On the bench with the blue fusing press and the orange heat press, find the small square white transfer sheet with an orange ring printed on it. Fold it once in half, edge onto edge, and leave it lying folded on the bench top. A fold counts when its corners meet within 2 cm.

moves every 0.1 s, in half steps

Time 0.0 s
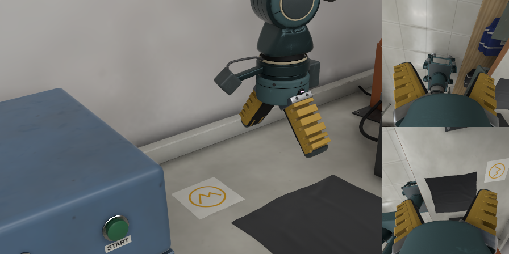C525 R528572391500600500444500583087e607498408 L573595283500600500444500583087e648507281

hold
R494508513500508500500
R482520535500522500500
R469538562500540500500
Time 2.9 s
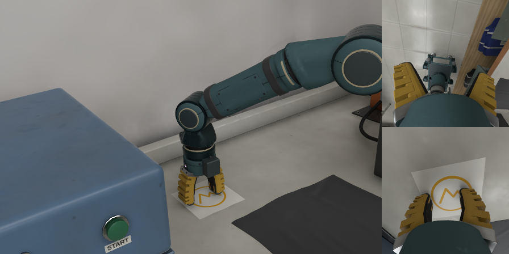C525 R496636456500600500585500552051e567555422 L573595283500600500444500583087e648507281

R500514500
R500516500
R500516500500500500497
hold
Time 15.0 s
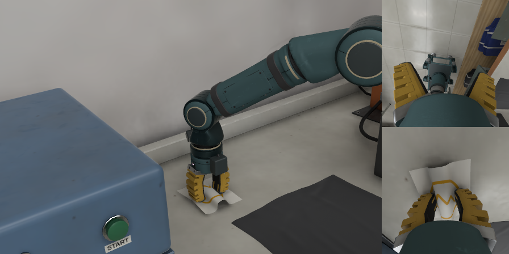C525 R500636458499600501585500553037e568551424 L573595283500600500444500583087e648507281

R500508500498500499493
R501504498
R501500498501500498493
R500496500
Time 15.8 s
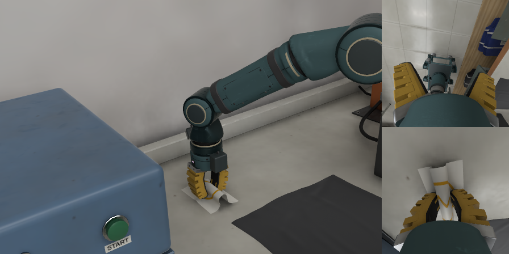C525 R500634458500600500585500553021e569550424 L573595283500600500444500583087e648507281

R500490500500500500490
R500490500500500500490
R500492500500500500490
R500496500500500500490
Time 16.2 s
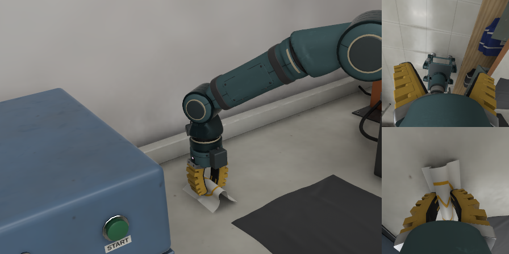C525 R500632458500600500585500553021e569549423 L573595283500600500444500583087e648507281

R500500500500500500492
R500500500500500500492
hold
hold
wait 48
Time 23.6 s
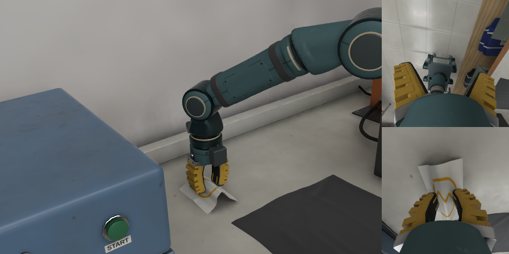C525 R500631458500600500586500551030e569548423 L573595283500600500444500583087e648507281

R498502499
R500502500500500500484
hold
hold
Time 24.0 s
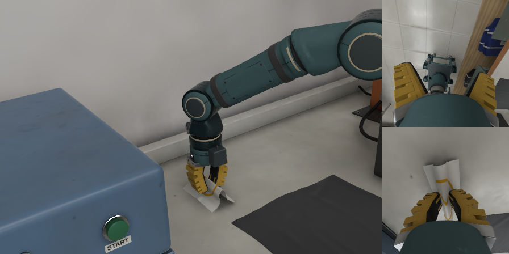C525 R500631458500600500586500551016e569548423 L573595283500600500444500583087e648507281

hold
R500498500500500500492
hold
R500496500
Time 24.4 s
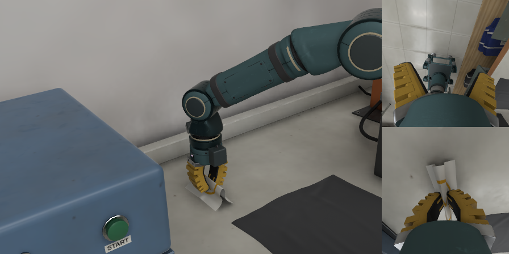C525 R500631458500600500586500551008e569548423 L573595283500600500444500583087e648507281

R500496500
R500494500
R500492500
R500490500
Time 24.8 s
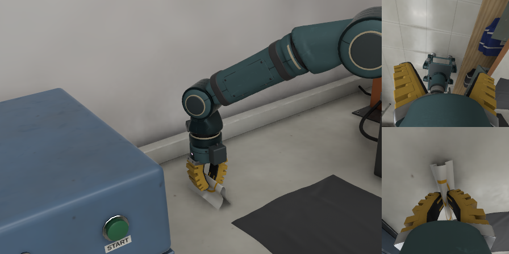C525 R500630458500600500586500551008e569548423 L573595283500600500444500583087e648507281

R500490500
R500490500
R500490500
R500490500
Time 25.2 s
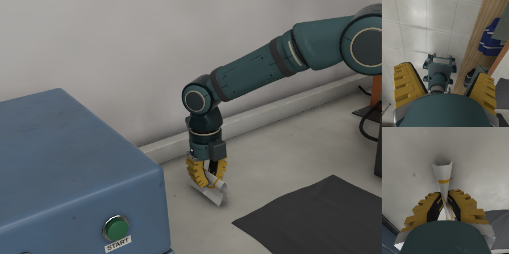C525 R500628458500600500586500551008e570546423 L573595283500600500444500583087e648507281

R500492500
hold
R500498500
hold
hold
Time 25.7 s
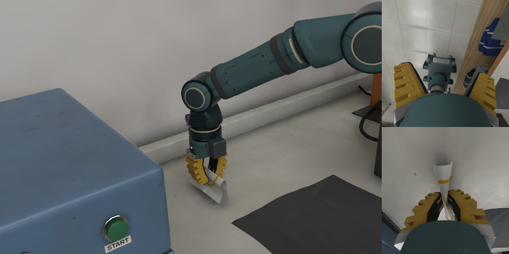C525 R500626458500600500586500551008e570546423 L573595283500600500444500583087e648507281

hold
R509498505504500493500
R520496512508500486500
R530494519512500478500
R537496523518500472500
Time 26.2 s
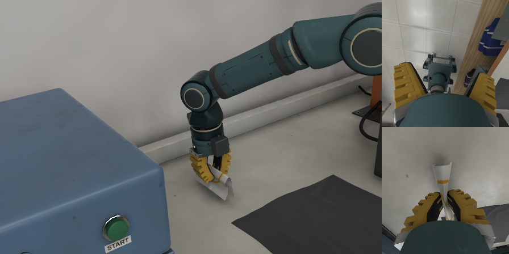C525 R504626461509599505585489551008e569546422 L573595283500600500444500583087e648507281

R541498526522500466500
R541500526522500465500
R543502524523500463500
R541504524523500463500
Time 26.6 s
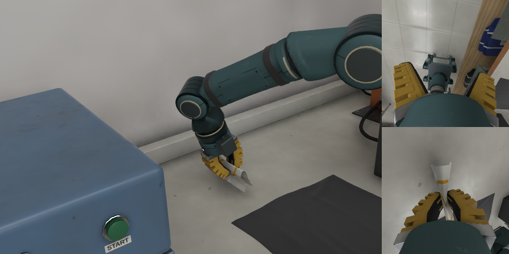C525 R513625466534592521579460547008e566551418 L573595283500600500444500583087e648507281

R536508520520500466500
R528512518516500471500
R514516510512500478500
R498520499508500486500
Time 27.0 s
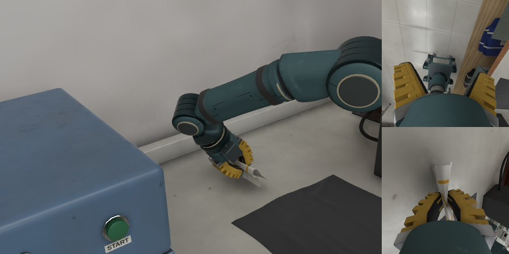C525 R519628470552579531568439541008e563560416 L573595283500600500444500583087e648507281

R488524492
R484522489499500502500
R484518489493500511500
R486514490488500520500
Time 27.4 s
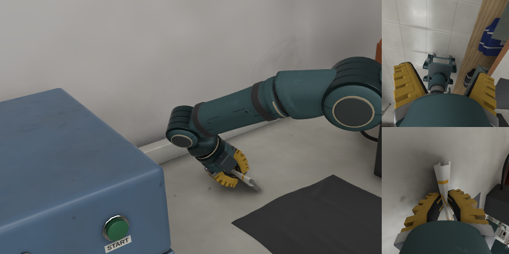C525 R516632468552580531568439541008e562566416 L573595283500600500444500583087e648507281

R491510495484500529500
R495508496481500532500e521434522
R497506497480500534500
R496506499478500535500
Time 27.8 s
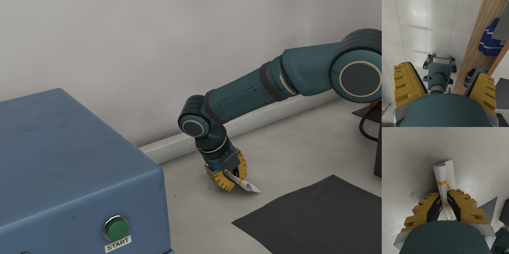C525 R514634467536591521578458547008e566554420 L573595283500600500444500583087e648506281

R496506499477500537500
R500504500478500535500
R500504500478500534500
R500504500480500534500
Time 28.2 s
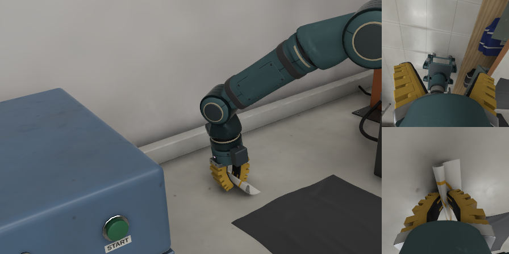C525 R514636466507600504585492551008e573544427 L573595283500600500444500583087e648506281

R500502500483500531500
R500496500485500525500
R500488500490500514500
R500482500
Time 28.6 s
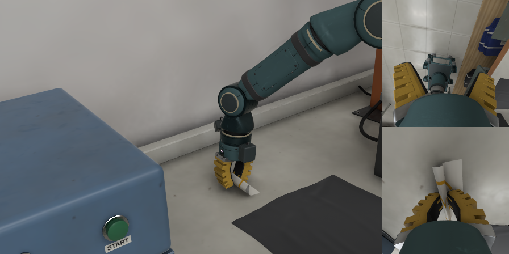C525 R514635467490599494585512551008e579539433 L573595283500600500444500583087e648506281

R498474499499500502500
R500468500499500504500
R502468501496500507500
R501472502493500511500
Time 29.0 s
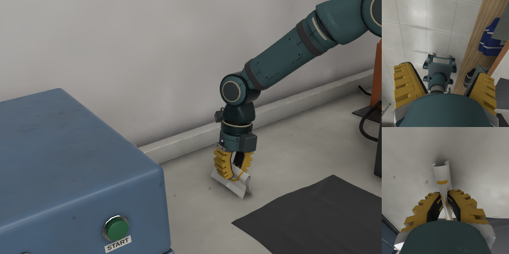C525 R514628466487599492585515551008e581535433 L573595283500600500444500583087e648506281

R501480502490500514500
R502486501490500514500
R502494501
R500498500499500504500
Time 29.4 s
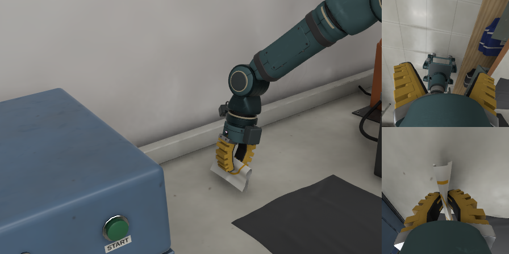C525 R515625467478597487583525550008e585532436 L573595283500600500444500583087e648506281

hold
hold
R501500502491500512500
R503500503482500526500
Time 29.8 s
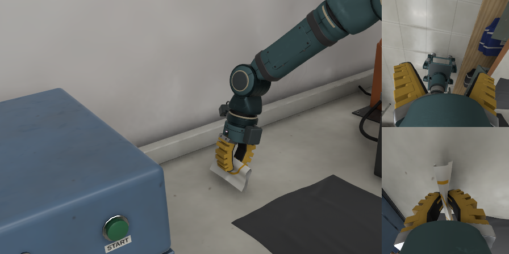C525 R514625467474595484582530549008e587532437 L573595283500600500444500583087e648506281

R509504506481500532500
R509506505481500532500
R507510504481500532500
R507514504481500532500
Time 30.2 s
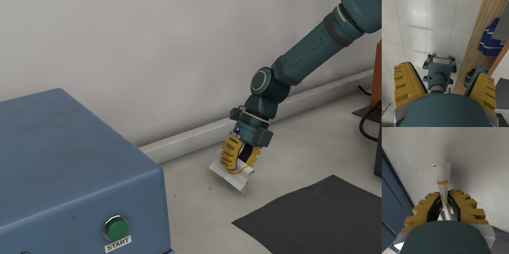C525 R516626467455585473573552544008e596533447 L573595283500600500444500583087e648506281

R511518507482500528500
R512522508485500525500
R512522508
R512520508496500505500
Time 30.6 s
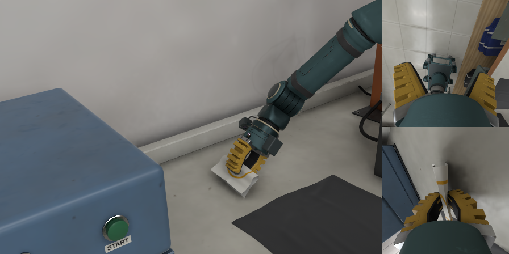C525 R518631469440571464561570537008e603540456 L573595283500600500444500583087e648506281

R511514505
R509510505500500500509
R503502503
R500494500500500500526
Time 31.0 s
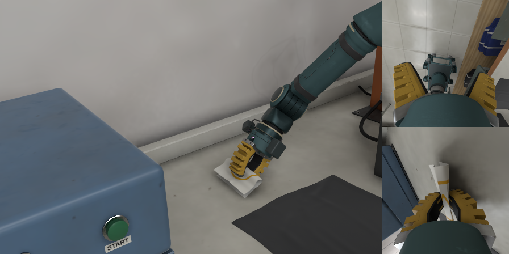C525 R520633470439571464561571536008e604541457 L573595283500600500444500583087e648506281

R498488499
R501494502
R501496502
hold
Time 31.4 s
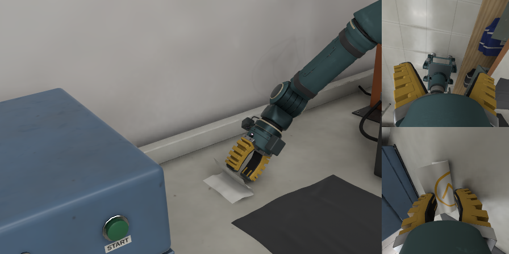C525 R519631470439571464561571536036e604540457 L573595283500600500444500583087e648506281

hold
hold
R509498506
R520496512
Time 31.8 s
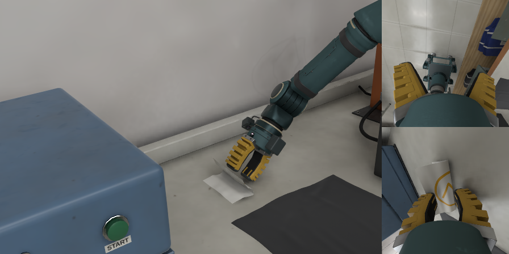C525 R520631470439571464561571536036e604539457 L573595283500600500444500583087e648506281

R527496516503500497500
R529494516504500493500
R525484515509500484500
R518474511515496477504
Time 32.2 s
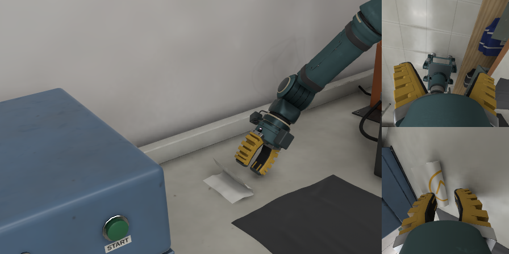C525 R526629474444575466565566539036e605535455 L573595283500600500444500583087e648506281

R504470501522478481500
R495478496523458490508
R491484495525446492500
R491484495525444492503
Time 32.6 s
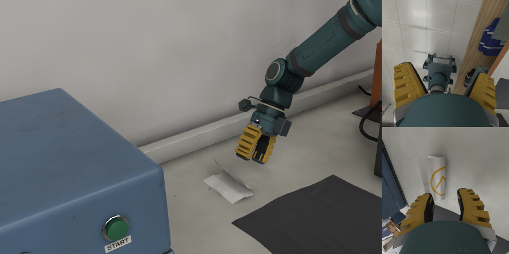C525 R526624474458585468560553560045e601531450 L573595283500600500444500583087e648506281

R489484493525442492500
R491486494524442494500
R491490494526444495500
R491494495527442493507
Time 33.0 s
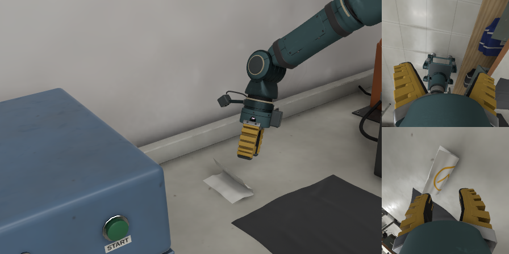C525 R524621472478593472525534591050e596532446 L573595283500600500444500583087e648506281

R491496494527442493500
R491500494524444494500
R491502495524444494500e485504488
R491504495525444492506e485506488
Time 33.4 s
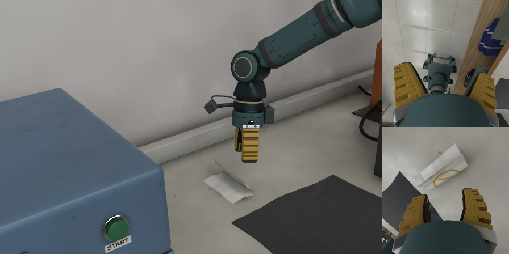C525 R522620471491598482489517598058e591533443 L573595283500600500444500583087e648506281

R491504495524448494500
R491504494522452496500
R495504496516466496500
R496502499511480497500
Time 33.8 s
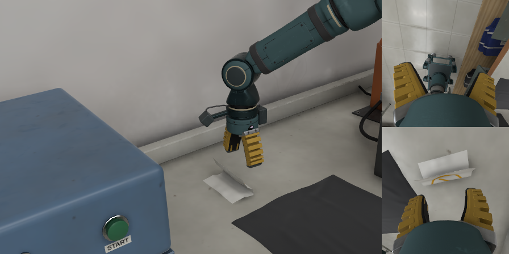C525 R520621470500600498452502588065e588533440 L573595283500600500444500583087e648506281

R498502499504492499500
hold
R502500501500500500500
hold
R498504499
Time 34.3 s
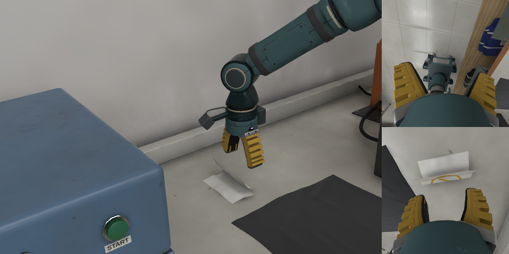C525 R520621470500600500448500586065e588533439 L573595283500600500444500583087e648507281

R484520498500496500500
R472538495500494500500
R475548493
R485544494
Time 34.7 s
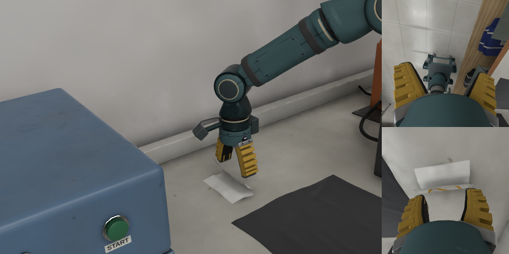C525 R516628469500600500446500584065e584539440 L573595283500600500444500583087e648507281

R493534496
R497528497
R499524498
R500520500
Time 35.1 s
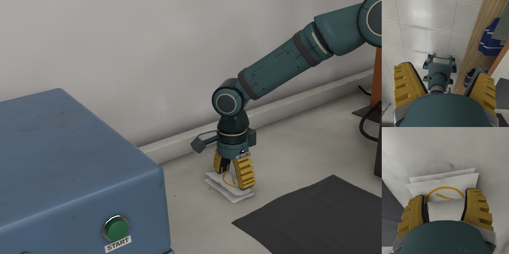C525 R515635469500600500446500584066e582543440 L573595283500600500444500583087e648506281

R500518500
R500518500
R500518500
R502520501
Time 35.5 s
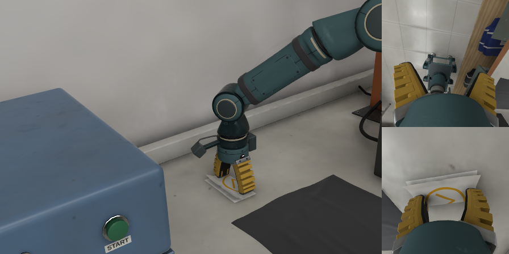C525 R515637469500600500446500584066e581545440 L573595283500600500444500583087e648506281

R500522500
hold
hold
R502514501
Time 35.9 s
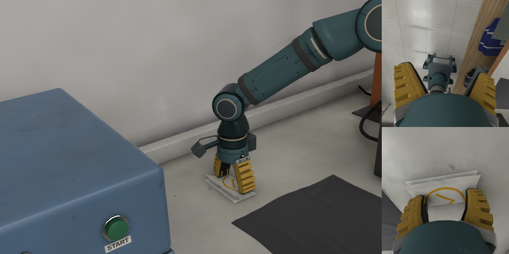C525 R515637469500600500446500584066e581545440 L573595282500600500444500583087e648506281

R502504501
R500490500
R500476500500500500490
R500462500500500500490
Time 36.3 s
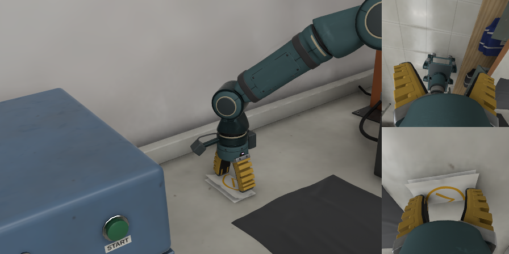C525 R515635469500600500446500584065e582543440 L573595283500600500444500583087e648507281

R500458500500500500461
R500462500
R500470500500500500460
R500480500500500500472
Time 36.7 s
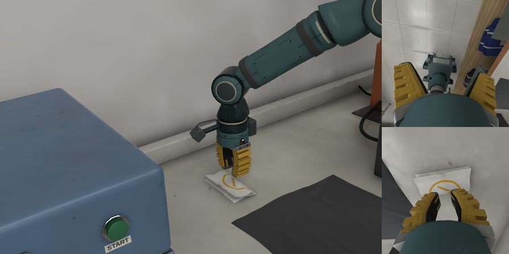C525 R515627469500600500446500584020e584539439 L573595283500600500444500583087e648507281

R500488500
hold
hold
hold
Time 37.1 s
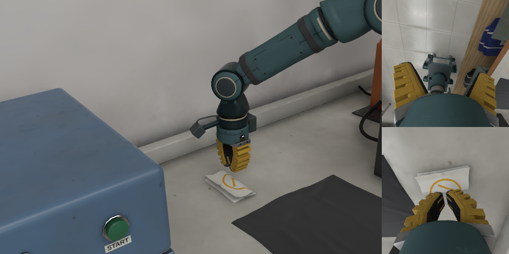C525 R515625469500600500446500584006e584538439 L573595283500600500444500583087e648507281

R502516501
R502532501
R501538502
R501534502
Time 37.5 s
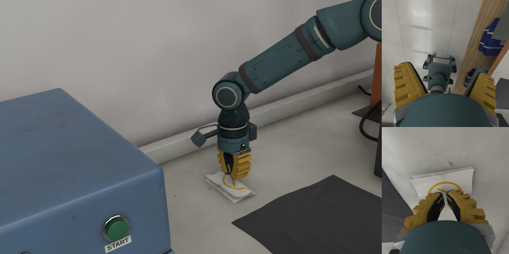C525 R515632469500600500446500584006e583541439 L573595283500600500444500583087e648507281

R502528501
R500524500
R500518500
R500512500
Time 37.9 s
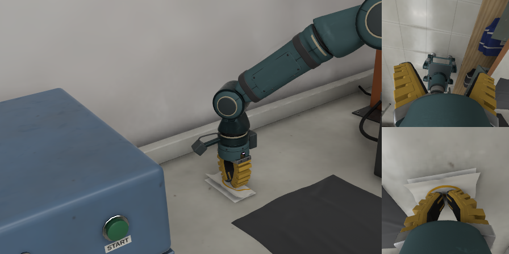C525 R515636469500600500446500584006e582544440 L573595283500600500444500583087e648507281

R500510500
R500510500
R500508500500500500497
hold
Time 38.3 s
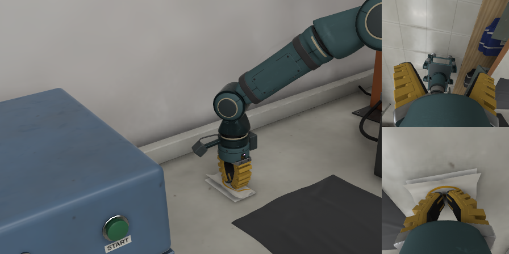C525 R515637469500600500446500584006e582544440 L573595283500600500444500583087e648506281

hold
R500506500500500500506
hold
hold
R500500500
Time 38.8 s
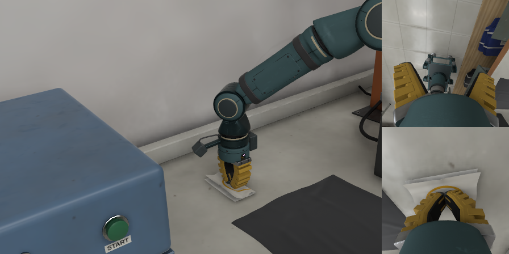C525 R515637469500600500446500584001e582544440 L573595283500600500444500583087e648507281

R500492500
R500480500
R500468500500500500525
R500452500
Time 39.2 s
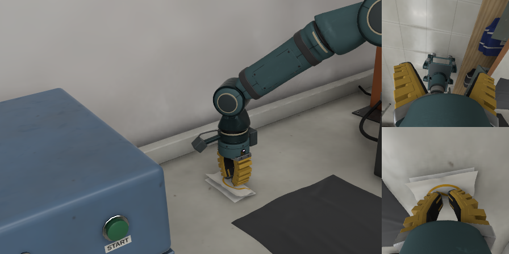C525 R516634469500600500446500584013e582542439 L573595283500600500444500583087e648507281

R500440500500498500536
R500430500
R500426500500500500537
R500440500
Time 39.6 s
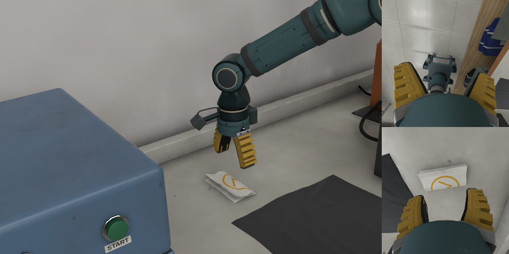C525 R516619469500600500446499584077e586534438 L573595283500600500444500583087e648507281

R498452499
R499466498
R500472500
R500484500
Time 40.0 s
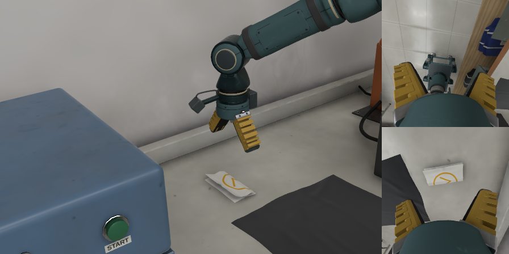C525 R516610469500600500446500584087e587530436 L573595283500600500444500583087e648507281

hold
hold
hold
hold
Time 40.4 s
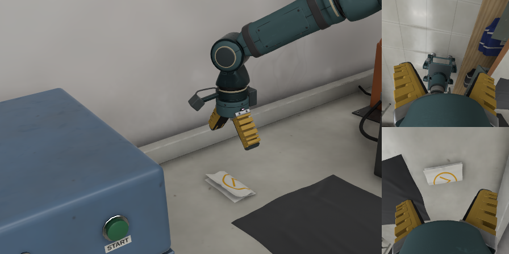C525 R515610469500600500446500584087e587530436 L573595283500600500444500583087e648507281

hold
hold
hold
hold
